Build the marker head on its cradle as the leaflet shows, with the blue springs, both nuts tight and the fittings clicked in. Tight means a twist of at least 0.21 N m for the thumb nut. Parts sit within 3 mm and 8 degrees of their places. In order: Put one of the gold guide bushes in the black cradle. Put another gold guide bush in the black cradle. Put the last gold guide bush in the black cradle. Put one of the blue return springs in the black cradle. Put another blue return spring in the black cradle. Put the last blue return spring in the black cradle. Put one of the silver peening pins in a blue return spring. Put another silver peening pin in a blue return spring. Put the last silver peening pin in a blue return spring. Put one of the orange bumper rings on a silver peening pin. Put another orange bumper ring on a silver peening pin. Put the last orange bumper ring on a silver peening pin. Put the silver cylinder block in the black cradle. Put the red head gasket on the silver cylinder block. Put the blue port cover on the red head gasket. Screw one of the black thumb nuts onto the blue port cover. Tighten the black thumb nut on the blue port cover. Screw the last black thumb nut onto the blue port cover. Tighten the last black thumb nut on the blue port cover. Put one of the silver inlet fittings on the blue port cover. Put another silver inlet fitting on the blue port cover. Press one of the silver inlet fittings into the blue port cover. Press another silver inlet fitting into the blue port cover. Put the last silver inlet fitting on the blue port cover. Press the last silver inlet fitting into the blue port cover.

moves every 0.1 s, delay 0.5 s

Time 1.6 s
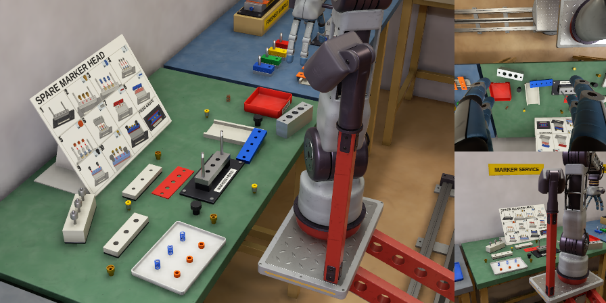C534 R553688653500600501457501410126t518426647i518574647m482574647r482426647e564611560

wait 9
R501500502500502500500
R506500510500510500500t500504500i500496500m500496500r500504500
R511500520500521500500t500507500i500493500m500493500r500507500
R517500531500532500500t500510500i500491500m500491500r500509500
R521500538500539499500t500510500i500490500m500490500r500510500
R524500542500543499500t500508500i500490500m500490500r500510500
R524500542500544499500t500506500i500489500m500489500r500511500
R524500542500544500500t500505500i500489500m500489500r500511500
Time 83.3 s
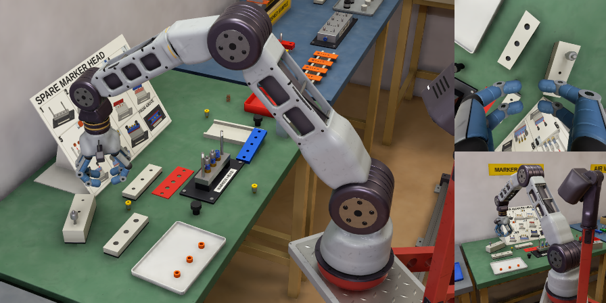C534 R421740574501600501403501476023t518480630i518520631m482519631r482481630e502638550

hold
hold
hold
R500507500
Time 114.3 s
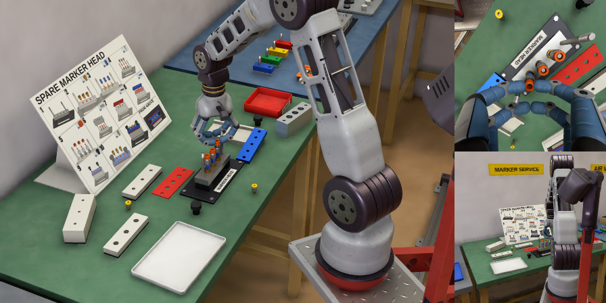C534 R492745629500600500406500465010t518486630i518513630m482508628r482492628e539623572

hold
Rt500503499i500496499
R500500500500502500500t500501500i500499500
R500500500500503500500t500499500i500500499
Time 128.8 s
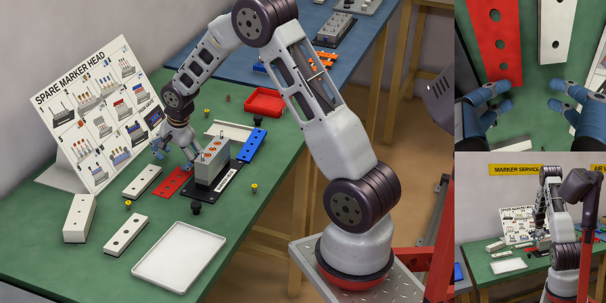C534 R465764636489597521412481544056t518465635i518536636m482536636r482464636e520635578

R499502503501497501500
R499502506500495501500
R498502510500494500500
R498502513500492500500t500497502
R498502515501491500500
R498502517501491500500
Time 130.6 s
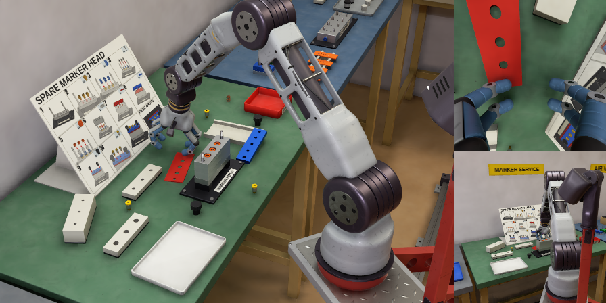C534 R463764654483597517403481514056t518464636i518536636m482536636r482464636e521642590

R501497498500500500500
R502492495500500499500
R503488487498501497500t500499500
R506487475494502494500t500501499
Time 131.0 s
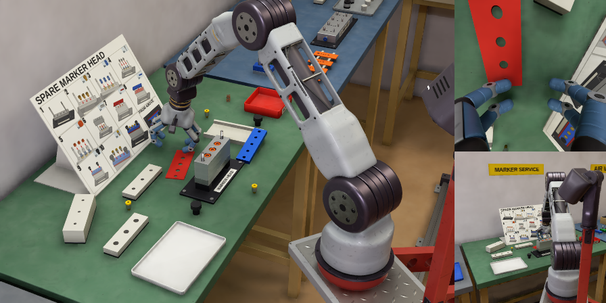C534 R462764656483597516403480513056t518464636i518536636m482536636r482464636e521643590

R509487466492502491500
R511488462490502489500t500501499
R509493467491502491500
R506501478494502494500
R503506489
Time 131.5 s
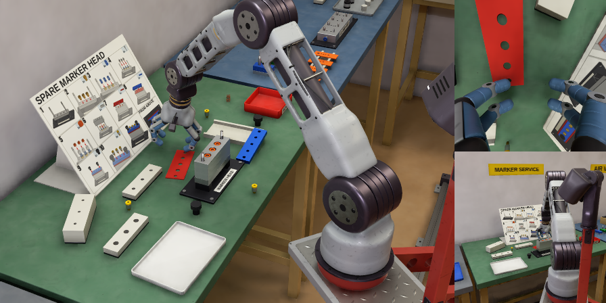C534 R463761652486598514402484514058t518462637i518536636m482536636r482464636e522640587

R501505495
R501502498499500500500
hold
hold
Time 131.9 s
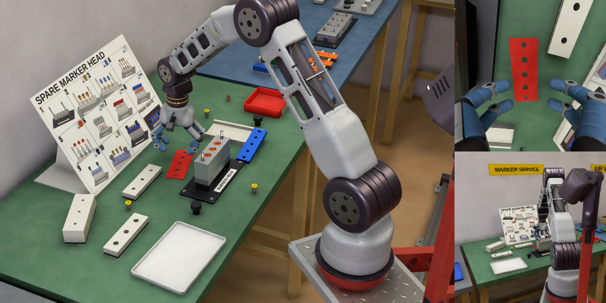C534 R467757638498600503402498518056t518464636i518536636m482536636r482464636e521637583

hold
R500508500
R500515499
R500517499
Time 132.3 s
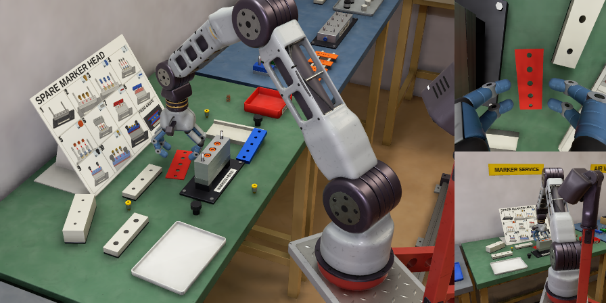C534 R468759636500600501402499519056t518464636i518536636m482536636r482464636e521637583

R499514500
R499512501
R500511500
hold
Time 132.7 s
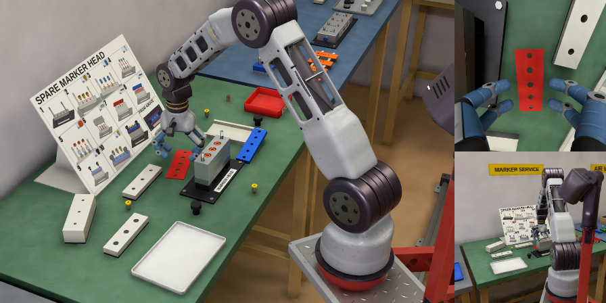C534 R468762636500600500402500519056t518464636i518536636m482536636r482464636e520639584

R500502500
R500502500
Rr500501500
Rt500502498i500498498m500498498r500502498
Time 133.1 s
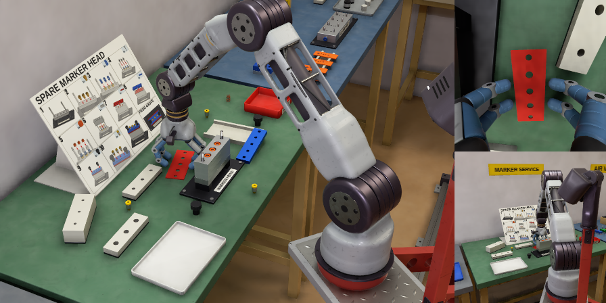C534 R468767636500600500402500519056t518464636i518536636m482536636r482464636e518641585

R500503500t500504498i500496499m500496499r500505499
R500503500500500499500t500509498i500487497m500488497r500513497
R500503500t500513497i500481494m500481494r500519494
R500503500t500510497
R501505500t500505499i500490497m500490497r500511497
Ri500491497m500491497r500510497
Rt500504499i500493498m500493498r500508498
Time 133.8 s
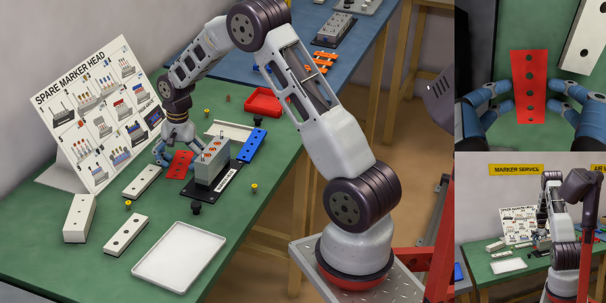C534 R468768636499600501402499519051t518467634i518534634m482533634r482467634e518642586

Rt500503500i500495499m500495499r500506499
Rt500502500i500497500m500496500r500504500
Rt500501500i500498500m500498500r500502500
Rm500497500r500503500
